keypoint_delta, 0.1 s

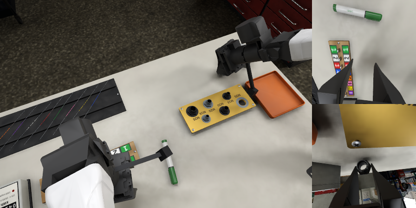R 239 590 460, -41 76 50, -77 0 -63, 33. L -72 510 63, 1 100 1, 20 1 -98, 51. Camera 612, -2 88 47, 100 3 0

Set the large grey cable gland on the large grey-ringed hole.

R500483500493500493508500506 L500500500500500500500500500
